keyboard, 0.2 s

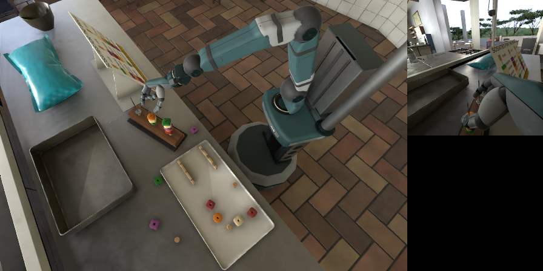R -218 643 447, -38 72 -58, -84 0 55, 30, tips 15 16 124, 15 77 126, 6 43 74. Camera 810, -1 90 44, 100 1 0

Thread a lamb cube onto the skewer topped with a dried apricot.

> d10 r34 s13 i1 q2
